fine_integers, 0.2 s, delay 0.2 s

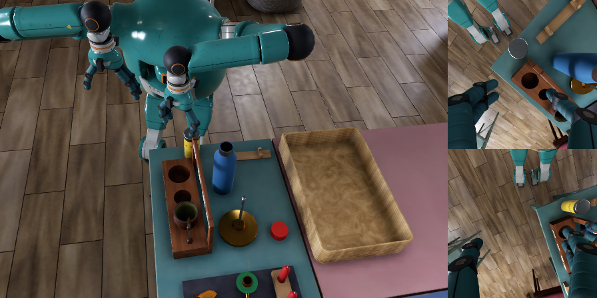R 369 -93 293, 0 0 -100, 0 100 0, 126, tips 0 -75 146, 12 74 147, -12 74 147. L 406 110 223, 1 -1 -100, 50 87 0, 78, tips 0 48 145, 12 -47 147, -12 -47 147. Base. Camera 1151 300 1069, -63 -4 -78, -15 99 6
36922,-9320,29256,-24,-31368,11,12610,0,-7490,14558,1152,7365,14673,-1151,7365,14673,40619,11037,22297,8026,30224,-73,7789,0,4778,14540,1151,-4734,14694,-1151,-4708,14717,0,0,0

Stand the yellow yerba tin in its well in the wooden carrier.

36917,-9295,29223,-21,-31370,27,12610,0,-7487,14559,1151,7361,14675,-1152,7361,14675,34407,12691,18510,6981,30529,-25,7780,0,4832,14543,1152,-4695,14695,-1151,-4704,14718,-5,-1,0
